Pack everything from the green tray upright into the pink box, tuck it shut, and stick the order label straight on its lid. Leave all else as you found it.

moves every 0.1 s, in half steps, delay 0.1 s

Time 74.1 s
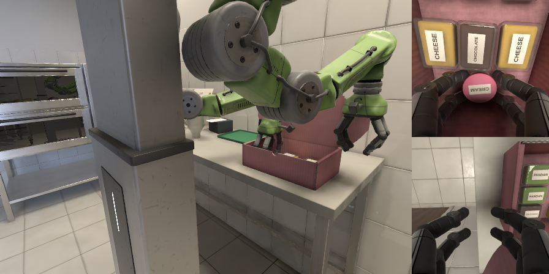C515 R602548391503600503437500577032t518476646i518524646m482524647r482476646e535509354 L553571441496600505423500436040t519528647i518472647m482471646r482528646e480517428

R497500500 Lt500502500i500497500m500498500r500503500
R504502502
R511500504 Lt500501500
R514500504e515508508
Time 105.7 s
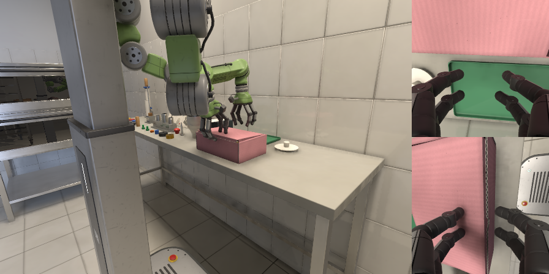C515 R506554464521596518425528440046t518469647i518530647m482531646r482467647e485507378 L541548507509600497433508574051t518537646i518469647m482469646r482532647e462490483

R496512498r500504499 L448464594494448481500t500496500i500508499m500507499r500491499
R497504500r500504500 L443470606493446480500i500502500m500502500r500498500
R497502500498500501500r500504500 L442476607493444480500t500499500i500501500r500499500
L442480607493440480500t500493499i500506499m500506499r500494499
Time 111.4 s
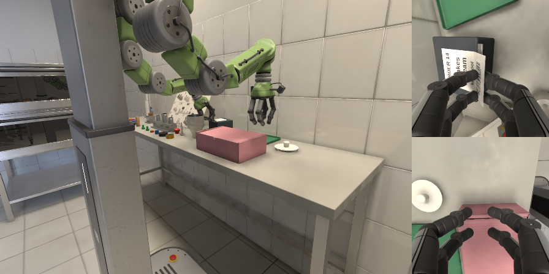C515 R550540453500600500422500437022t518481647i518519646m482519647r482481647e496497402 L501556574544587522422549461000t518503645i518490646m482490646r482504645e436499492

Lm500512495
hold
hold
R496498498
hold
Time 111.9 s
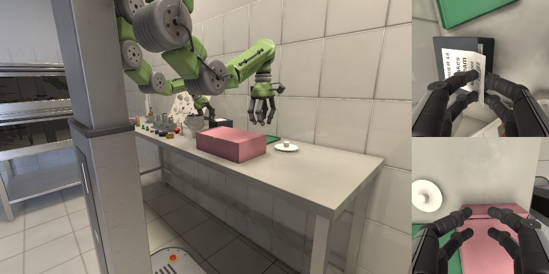C515 R550540453500600500422500437022t518481647i518519646m482519647r482481647e496497402 L501556574544587522422549461000t518503645i518490646m482490646r482504645e436499492

hold
hold
L499484498502500496500
L502468499504500492500
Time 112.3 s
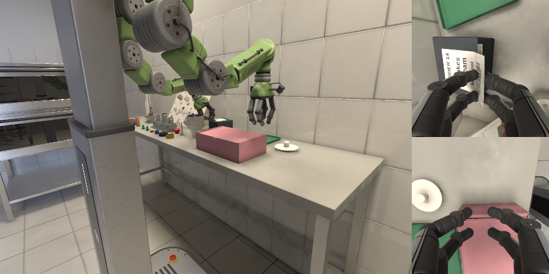C515 R550540453500600500422500437022t518481647i518519646m482519647r482481647e496497401 L501555574545587522422550461000t518503645i518490646m482491646r482504645e436499492

L503456500507500486500
L504448502508500485500r500492496
L506442500509500482500e488506486
Re501492502 L507438496509500482500e490506485
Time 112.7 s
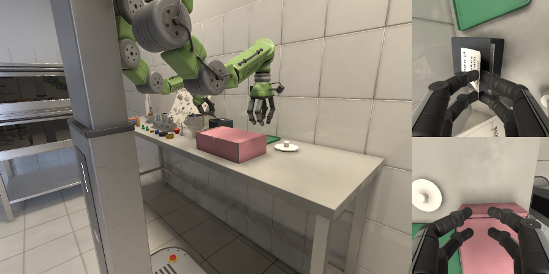C515 R549539453500600500422501437022t518481647i518519646m482519647r482481647e496497402 L502545574553580526428559464000t518503645i518492646m482491646r482503645e434499489

L508434491508500485500
L508430488507502489500
L507438486504502492500
L505450488502500493500
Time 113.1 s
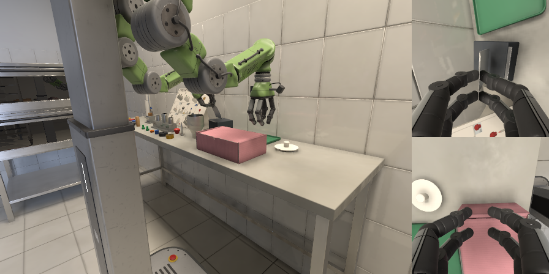C515 R550539453500600500422500437022t518481647i518519646m482519647r482481647e496496401 L504531572560574530433567467000t518503645i518492646m482491646r482503645e432499486

L504474492
hold
hold
Lr500493497
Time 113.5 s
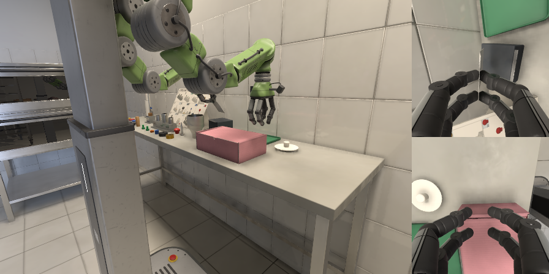C515 R550539453500600500422500437022t518481647i518519646m482519647r482481647e496496401 L505528571561573530434568467000t518503645i518492646m482491646r482503645e432498485

hold
hold
L509496474500498500500
L524496448500496500500
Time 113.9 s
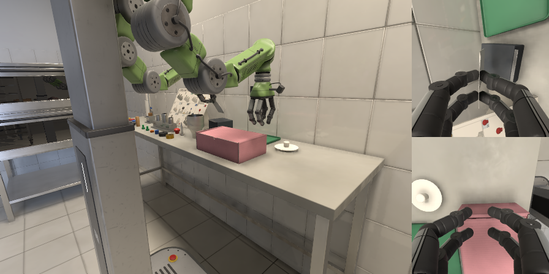C515 R550539453500600500422500437022t518481647i518519646m482519647r482481647e496496401 L505528570561573530435568467000t518503645i518492646m482492645r482504645e432498484

L539494419501494502500
L548494402500492500500
L547494389498492501500
L543496387500492500500
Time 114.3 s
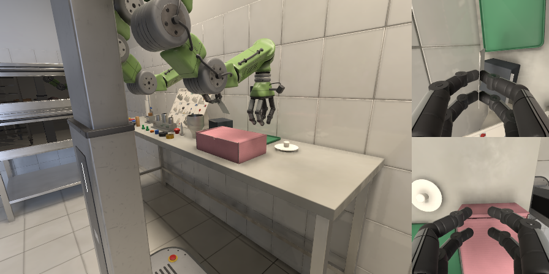C515 R550539453500600500422500437022t518481647i518519646m482519647r482481647e496496401 L514527552558574533436567463000t518503645i518492646m482492645r482504645e428499474

L535498387502492496500
L527500383505492490500
L517502381507492489500
L511504380508494488500
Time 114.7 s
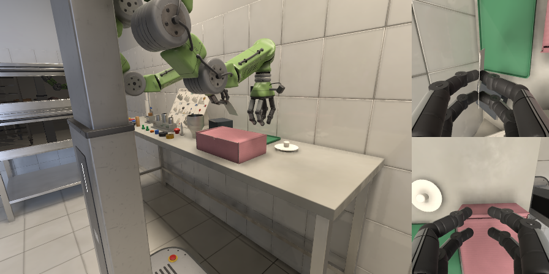C515 R550539453500600500422500437022t518481647i518519646m482519647r482481647e496496401 L520527528559570540441571462000t518503645i518492646m482492645r482504645e418499466

L506508380508494485500
L501510381508494485500
L493514380508494485500
L486516378510494487500
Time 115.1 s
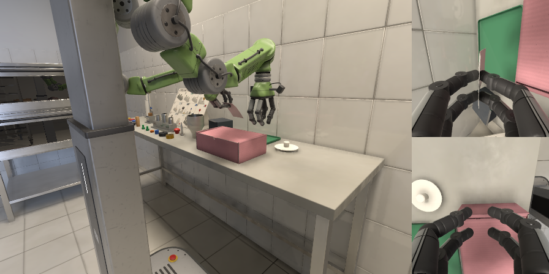C515 R550539453500600500422500437022t518481647i518519646m482519647r482481647e496496402 L521529504564561547450579464000t518503645i518492646m482492645r482504645e405499467

L476520379511494485500
L470522387510494484500
L472530408508494485500
R497500503 L480536433507496489500
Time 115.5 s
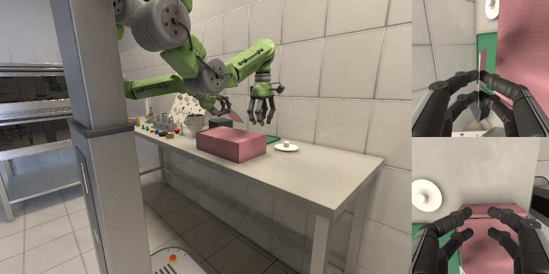C515 R550539453500600500422500437022t518481647i518519646m482519647r482481647e496496402 L516533481567551554461586468000t518503645i518492646m482492645r482504645e403501478

R485502523 L488546461
R470506549 L493550482
R453510577 L491548492
R441512597502498499500 L488540492
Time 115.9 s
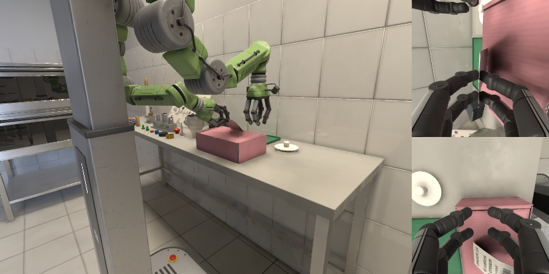C515 R544541462500600500422500437022t518481647i518519646m482519647r482481647e497497405 L514543476568548555463588469000t518503645i518492646m482492645r482504645e405503480

R438512603503498497500 L486538493
R441514597 L490532495500500500500i500512494m500512494r500494497
R453526571 L495520497
R465538543 L499506496
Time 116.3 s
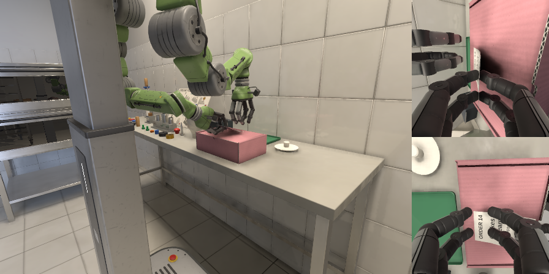C515 R533545482502600500423502436022t518481647i518519646m482519647r482481647e498499414 L512549475568548555463588469000t518504645i518492646m482492645r482504645e406504480

R479542518503500500500 L500500497
R488536505
R494528500
R499522498
